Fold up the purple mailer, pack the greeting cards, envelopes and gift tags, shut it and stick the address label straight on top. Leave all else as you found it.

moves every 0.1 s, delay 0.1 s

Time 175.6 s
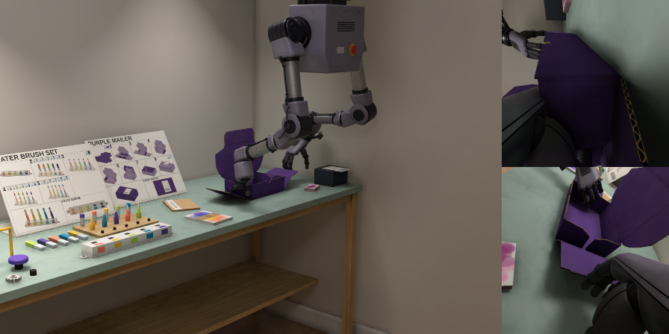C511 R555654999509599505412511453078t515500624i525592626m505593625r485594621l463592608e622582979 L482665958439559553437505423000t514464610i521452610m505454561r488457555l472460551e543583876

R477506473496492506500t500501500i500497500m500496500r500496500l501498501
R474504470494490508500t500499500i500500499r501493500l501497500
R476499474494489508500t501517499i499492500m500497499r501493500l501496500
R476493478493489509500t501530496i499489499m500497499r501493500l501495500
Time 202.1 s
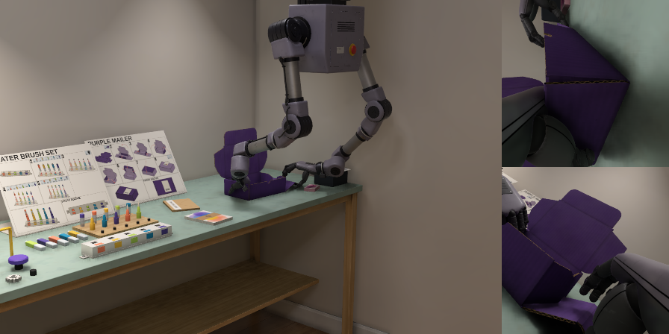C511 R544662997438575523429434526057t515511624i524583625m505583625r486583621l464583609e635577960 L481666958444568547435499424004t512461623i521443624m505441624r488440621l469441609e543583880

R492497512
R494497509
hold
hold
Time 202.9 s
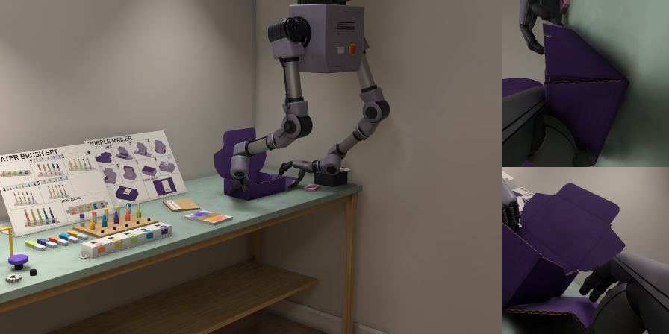C511 R541661999438575523429434526059t515510625i524583625m505583625r486583621l464583609e633578963 L480666958444568547435499424004t512461623i521443624m505442624r488441621l470441609e543583880

R502492503500499500500
R502482504500498500500
R500476501498497501500t500501499
R495472495497496502500
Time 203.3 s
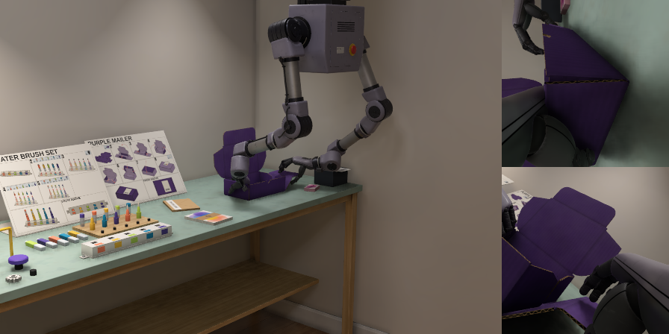C511 R541656999438575521429434525059t515510625i524583625m505583625r486583621l464583609e636577962 L480666958444568547435499424004t512461623i521443624m505442624r488441621l470441609e543583880

R490469489496494503500t500501499
R485467485495493502500
R480470482495493501500
R477473479495493500500
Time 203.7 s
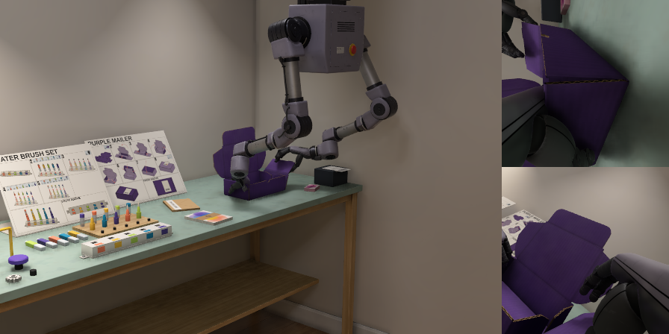C511 R535642996434574510429433522058t515510624i524583625m505583625r486583621l464583609e640574956 L480666958444568548435500424004t512461623i521443624m505442624r488441621l470442609e543583880

R477482478495493499500
R476491477495493498500t500502501
R476504479496493497500
R478515481496493498500t506506501
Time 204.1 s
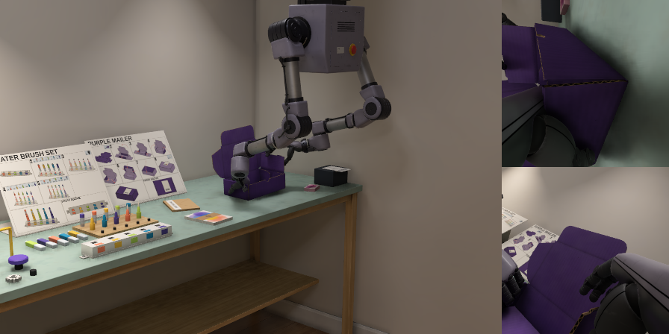C511 R525636987435576498425436518064t507505623i524583625m505583625r486584621l464583609e630574942 L480666958444567548435500424004t512461623i521443624m505442624r488441621l470443609e543583880

R480522484495492498500t510513501i500496500m500499500
R484523488496493498500t512528500i499490500m500495500r500498500 Lr500502499
R488523492t514534499i499488499m500494500r500497500 Ll500501500
R491517494497500503500t514533498m500495499r500496500
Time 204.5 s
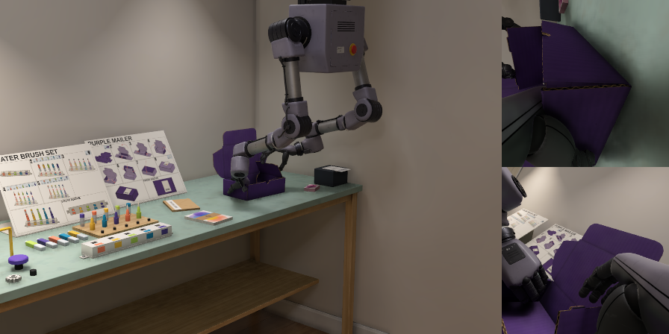C511 R520642982442581488418443510062t500502622i523576625m505580625r486588621l464583609e620576941 L480666958443567548435499424004t511463623i521445623m505443624r488442621l470442609e543583880

R496501496496500504500t516534498i500495499m500497499r500496500
R503486499497497503500i500499500r500496500
R513474505499495500500t516525500i500499500m500498500r500497501l501497500
R526471513502494495500t505483503i501511501m500504501r501494500l500498500
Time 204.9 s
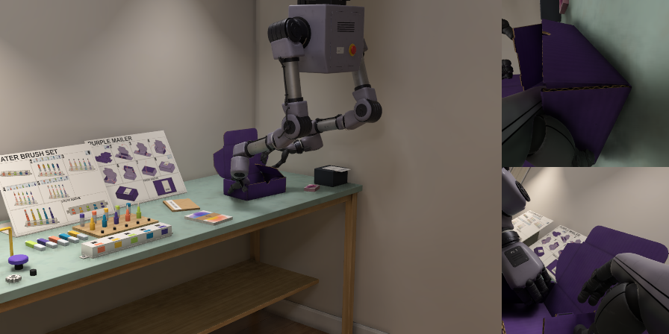C511 R522639982444582486417444507026t513532621i523570624m505576624r486587621l464583609e620576941 L480666958443567548435499424004t511462623i521444623m505443624r488441621l469441609e543583880

R529474521504492492500t503472503i501513501m500507501r500496500l500501500
R524480525505490491500t501478502 Ll500502499
R514489517504493494500t499493500
Rt499502500
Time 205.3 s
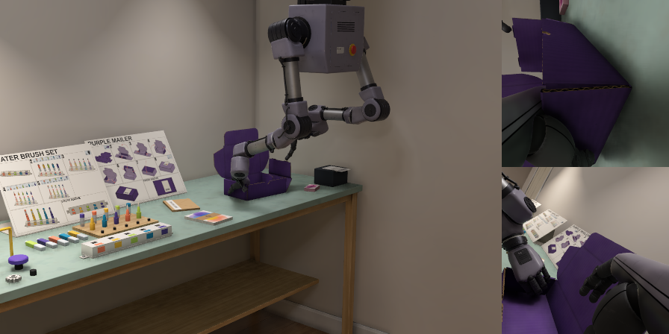C511 R533629990456589485411455492060t516508625i524582625m505582625r486583622l464583609e630575946 L480666958443567548434499424004t511462623i521444623m505442624r488441621l469441609e543583880

Rt499503500
Li499513495l500501500
R503501501500500499500t500502500i500498500m500499500r500498500l500499500
R513503505503499497500t500505500i500496500m500496500r500496500l501496500
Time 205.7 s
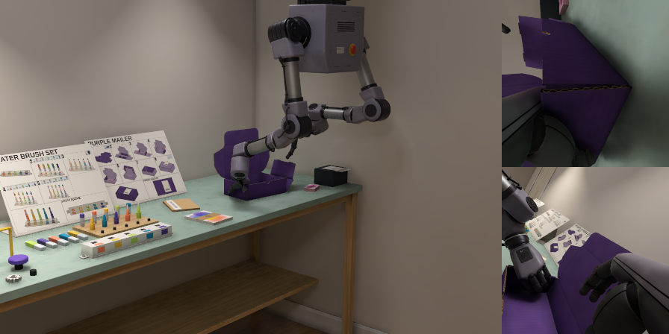C511 R533628991457589485411455491058t515510625i524583625m505583625r486583622l464583609e630576948 L480666958443567549434499425004t511462623i521444624m505442624r488441621l469441609e543583880

R523506510507498494500t500511499i500494500m500497500
R527507512508497493500t499500500i500499500m500499500r500499500l500499500
R527508513507497493500t500501500i500499500m500499500r500499500l500499500
R524508515505497495500t500498500i500501500
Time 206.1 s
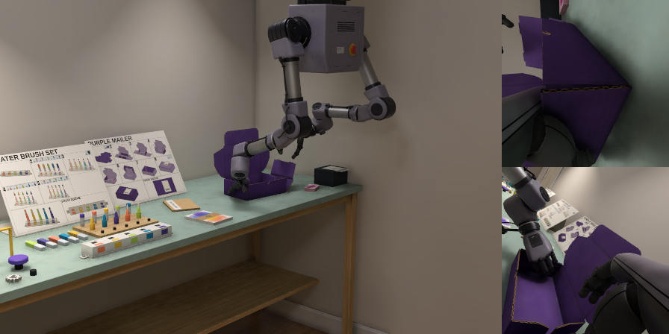C511 R543631996465593492408464485049t515516624i523578625m505580625r486580622l465580609e637574951 L480666958443567549434499424004t511462623i521444624m505442624r488441621l469440609e543583880

R521509516502496498500
R520509518500495499500
R519512519500495499500
R515525516500494499500
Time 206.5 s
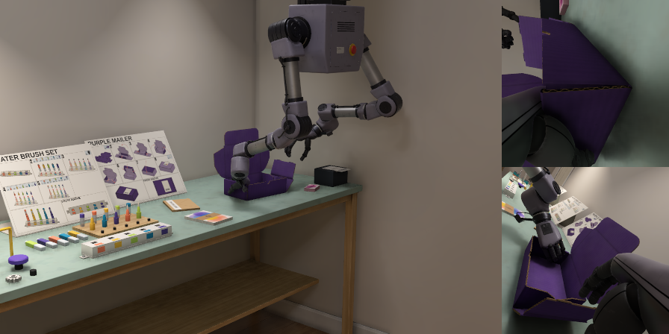C511 R552635999469595493408468478049t515515624i523579625m505579625r486579622l465579609e647572964 L480666958443567549434499424004t511462623i521444624m505442624r488441621l469440609e543583880

R510538511500492499500
R500541503501491499500
R493539496501490498500
R484529489500489498500
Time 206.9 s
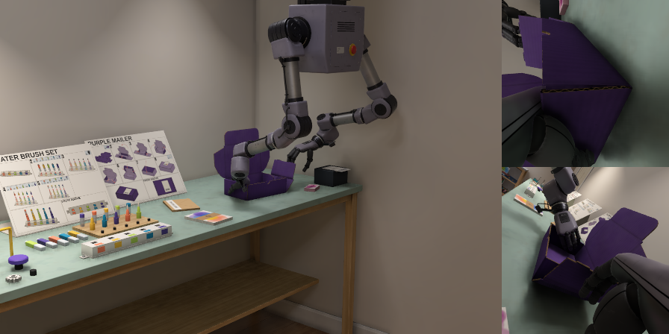C511 R554651999471595490411469466049t515515624i523579625m505579625r486579622l465579609e643574974 L480666958443567549434499424004t511462623i521444624m505442624r488441621l469440609e543583880

R479516485500488499500
R479504484500487499500
R480495485500486500500
R482491487500488500500
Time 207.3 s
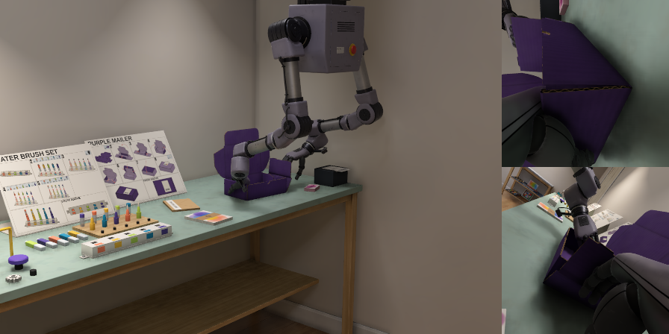C511 R545656999474595485419470450049t515515624i523579625m505579625r486579622l465579609e628581972 L480666958443567549434499424004t511462623i521444624m505442624r488441621l469440609e543583880

R484489489499490501500
R487482490498493502500
R489477490497495503500 Lt508470485i499514493m500507497
R486481487
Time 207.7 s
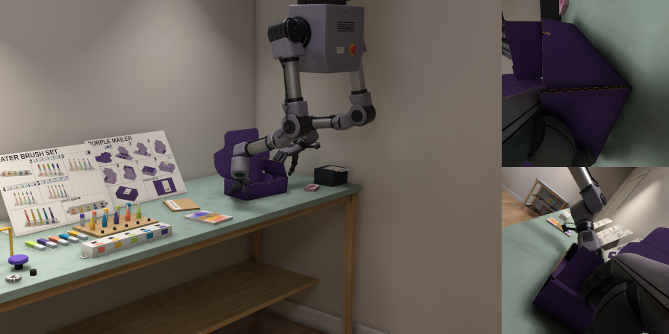C511 R538649995474595480427467440049t515515624i523579625m505578625r486579622l465579609e620583970 L480666958443567549434499425004t511462623i521444624m505442624r488441621l469440609e543583880

R483490484t500501500i500498500m500499500r500498500l500499500
R482501482t500505500i500497500
R484509484t501511499i500495500m500497500r500499500
R488515488t500499500i500501500m500499500
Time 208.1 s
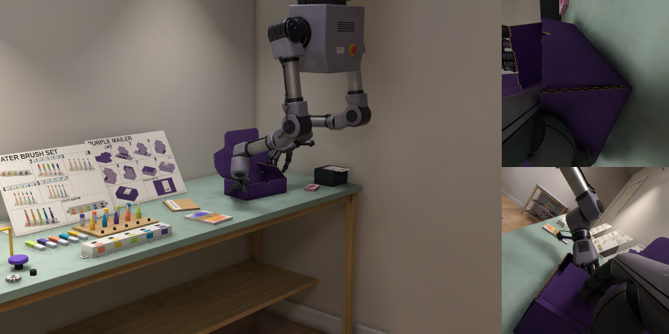C511 R530647988473594478428466439044t515518624i523575625m505577625r486577622l465578609e613583964 L480666958443567549434499424004t511462623i521444623m505442624r488441621l469440609e543583880

R492519492t500497500r500499500l500498500
R496520497504500501500
R497518500509500503500l500499500
R498515501512500504500
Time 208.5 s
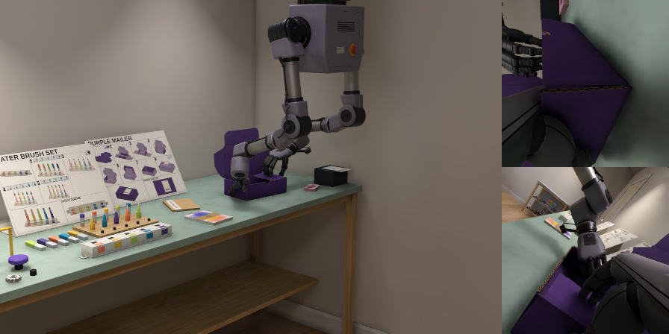C511 R526654986472594482429467438045t515517624i523577625m505576625r487577622l466577609e607584962 L480666958443567549434499424004t511462623i521444623m505442624r488441621l469440609e543583880

R497513502514501506500t500501500i500498500r500499500l500499500
R497510503515501507500t500506500i500497500m500499500r500496500l501496500
R497510504515501507500t500508499i500496500r500495500l501495500
R498510506514502508500i500496500m500498500
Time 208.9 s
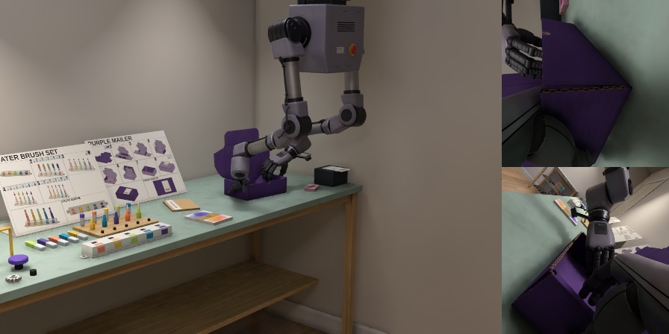C511 R524660988463593502431474432043t515519624i523576625m505576625r487574622l466574609e607583957 L480666958443567549434499424004t511462623i521444623m505442624r488441621l469440609e543583880

R498509507513503509500t500506499i500495499m500498500r500497500l501497500
R498505505512504507500t500506499i500495499m500498500r500498500
R498501505511504504500t500506499i500494499m500498500r500498500
R497502505508504503500t500506499i500494499m500497499r500498500l500499500
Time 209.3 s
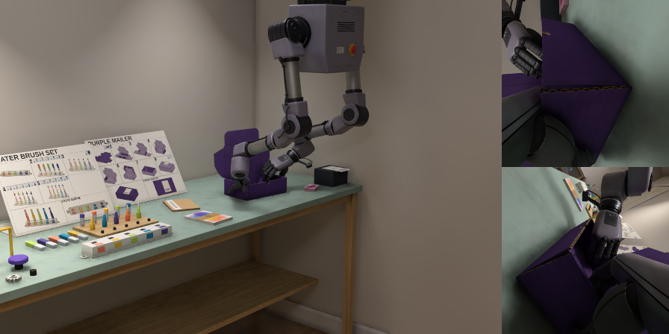C511 R523662991454586521430479431035t515524623i523574625m505574625r487570622l467571609e609582953 L480666958443567549434499424004t511462623i521444623m505442624r488441621l469440609e543583880

R498505506505504503500t500507499i500493499l500499500 Lt508470486i499514494l501502500
R498506506503503501500t500508499i500493499m500497500r500498500l500498500
R498505506t500508498 Ll502502499
R498504505502500499500t500509498i500493499m500497500r500498500l501497500 Ll502503499
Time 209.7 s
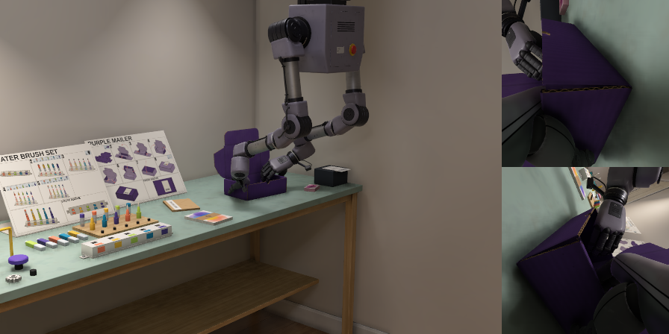C511 R521664994453583529428482433027t515529623i522569624m505570624r487568622l467569609e609582952 L480666958443567549434499424004t511462623i521444624m505442624r488441621l469441610e543583880

R500504505502499499500t500510498i500493499m500497499r500498500
R501503505501498500500t500509498i500493499m500497499r500498500 Ll501501500
R502503505501497501500t501510498i499491499m500497500r500498500l500498500 Ll501501500
R502503504501496501500t501510498i499489498m500496500r500498500 L503505499501500501500l502502500
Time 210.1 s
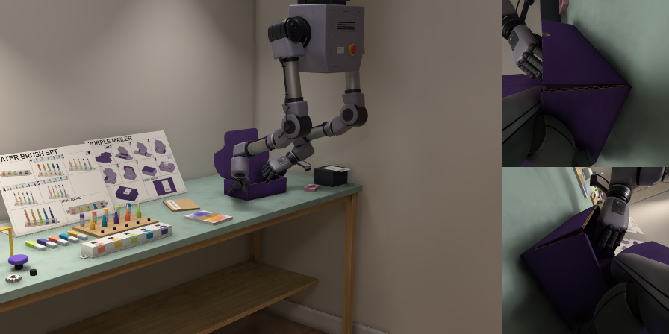C511 R521665996452583529429483432020t515533622i522569625m505568624r488566622l468567609e608582954 L480666958443567548435499424004t511462623i521444624m505442624r488441621l469441609e543583880

R502503504501495501500t501511497i499486496m500494499r500497499l500498500
R502503503i499485496r500496499 Ll502503499
R502503502501499499500t500512496i499484496m500494498 Lr500503499l502503499
R502503502t500513496m500494498 Ll502503499
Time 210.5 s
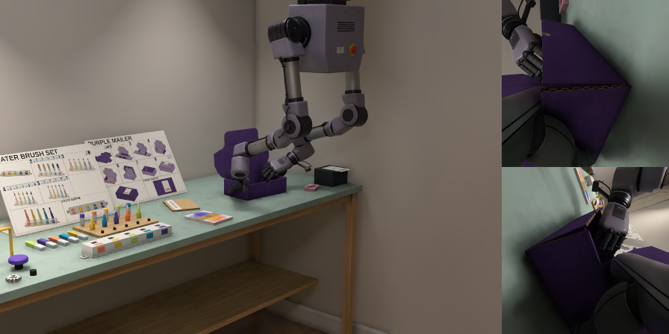C511 R521665996450582527433483428019t516534622i522569625m505567625r488565621l468565609e609583957 L480666958443567548435499424004t511462623i521444624m505442624r488441621l470442609e543583880

R502503502501500499500t500514495i499483495m500493498 Ll502502500
Rt501515495r500497499 Ll502502500
Rt501516494i499482494 Ll502502499
Ll502504499
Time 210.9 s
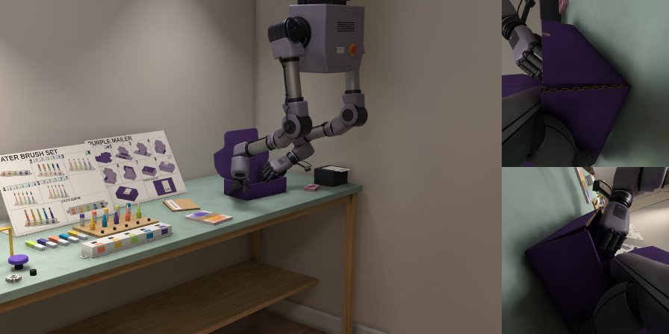C511 R521665996450582528432483428019t516534622i522569625m505567625r488564621l468564609e608583956 L480666958443567548435499424004t511462623i521444624m505442624r488441621l470441610e543583880

R502501502497497500500t501518493i499481494m500493497r500497499 Ll502503499
R502500502493495502500 Ll502502499
R502500502491495502500t501520492m500492497r500497499 Ll502503499
R502499502490495502500t501522491i498479493m500490496r500496499l500498500 Ll502502500
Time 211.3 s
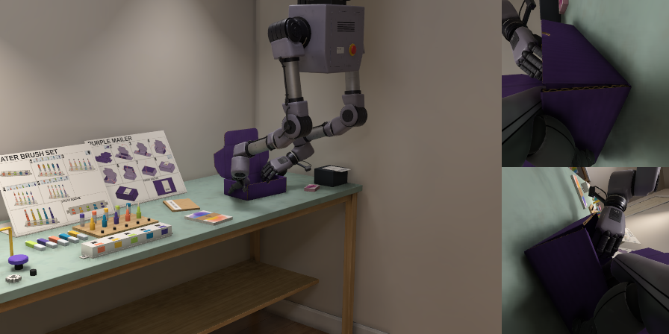C511 R521664996448583520436477427017t516535622i522567625m505566624r488564621l468564609e609583960 L480666958443567548435499424004t511462623i521444624m505442624r488441621l470442609e543583880

R502499501493496502500t501523491 Ll502501500
Rt502524491i499481494m500491497l500498500 Ll502502499
Rt502524490i499483494r500496499l500497499 Ll502503499
Rt503525489i499484494m500492498r500496499l500496499 Ll502503499
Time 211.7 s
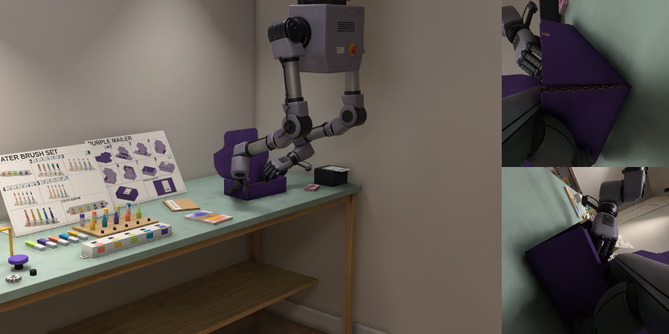C511 R522664997445583512439471426005t515538622i521557623m505559622r488561621l468564610e609584966 L480666958443567548435499424004t511462623i521444624m505443624r488441621l470442609e543583880

Rt504527488l500496499 Ll502502500
Rt504528487i499487495l500497499 Ll502502500
Rt504529486i499486495m500494498l500497499 Ll502502499
Rt504529485i499485494r500497499l499497500 Ll502503499
R499499499t505530484m500493497l499497500 Ll502503499
R499499499503502501500t505531484i499485493l499497500 Ll502502500
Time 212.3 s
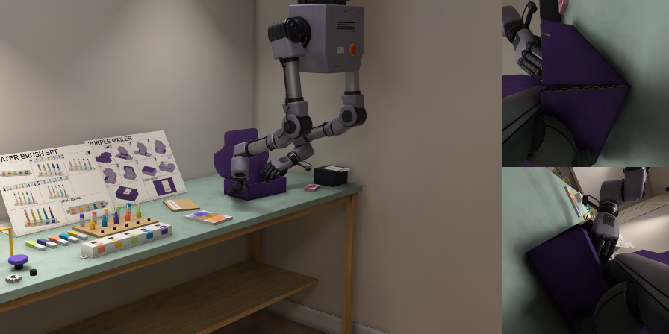C511 R522664997446583512439472426005t514539622i521557624m505558623r488560620l469563609e609584965 L480666958443567548435499424004t511462623i521444624m505443624r488441621l470442609e543583880

R499500499507503501500t505532483i499484493l499496499 Ll502502500
R500501498509503500500m500492496l499495499 Ll502502499
R500501499509504500500t505533482i499483492r500496499l499496499 Ll502503499
R500501499509505501500m500491496l499497499 Ll502503499
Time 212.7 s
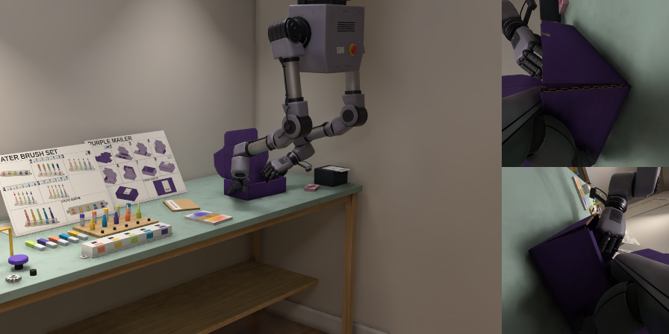C511 R522665997447582523436480426004t514539622i521557624m505558623r488560621l469562609e609583961 L480666958443567548435499424004t511462623i521444624m505443624r488441621l470442609e543583880

R499502499510505502500l499497499 Ll502502499
R499502499510504502500r500495498l498498500 Ll502502499
R500502499510504502500l498498500 Ll502502500
R500502499509505504500i499484493l498498500 Ll502501500
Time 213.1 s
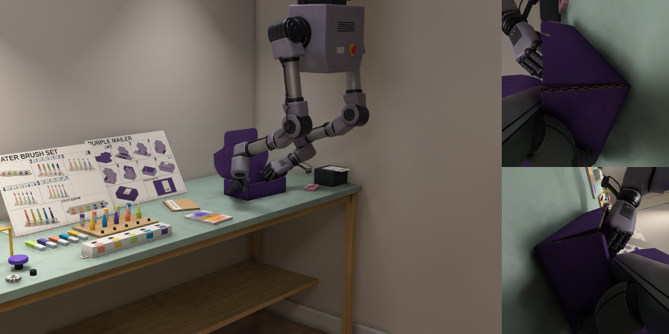C511 R521665997448577538431489428004t514539622i521557623m505558623r488559621l469562609e609582954 L480666958443567548435499424004t511462623i521444624m505443624r488441621l470442609e543583880

R500503499508505505500t506532482m500491495l498498500 Ll502502500
R500503499507504505500l498498500 Ll502503499
R500504499506504505500l497498500 Ll502503499
R500505500505503504500l497497499 Ll502503499
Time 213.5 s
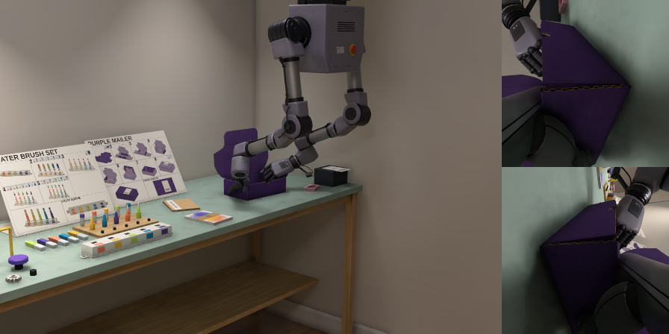C511 R521665997447569549427492432004t514539622i521557623m505558623r488560621l469561609e611581950 L480666958443567548435499424004t511462623i521445624m505443624r488441620l470442610e543583880

R500507500t506536479i499483492m500492497r500496499l500498500 Ll502502499
R500508500504500502500 Ll502502499
R500509500505499501500 Ll502502499
R500509500505499502500 Ll502501500
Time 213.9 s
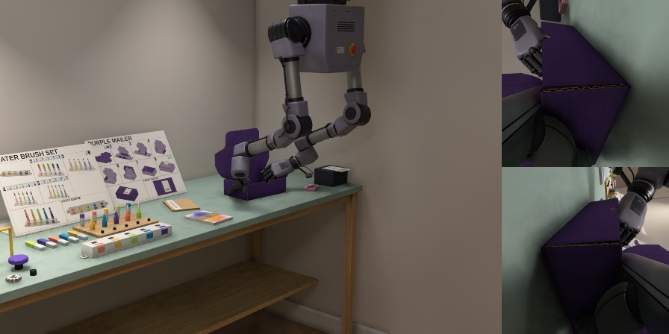C511 R521665997448569551426493433004t513540622i521557623m505559624r488560621l469562609e610580949 L480666958443567548435499424004t511462623i521445624m505443624r488441620l470442609e543583880

hold
Lt508469485i499512495m500506498
Ll500503499
Rt507532482i499484493m500493497l500497499
R500510499t506526487i499488495m500495498r500496499
R500512499t505520491i499491497m500497499r500497499l500498500
Rt505516493i499493498m500498499r500498499l500499500
Rt505514495i500495499
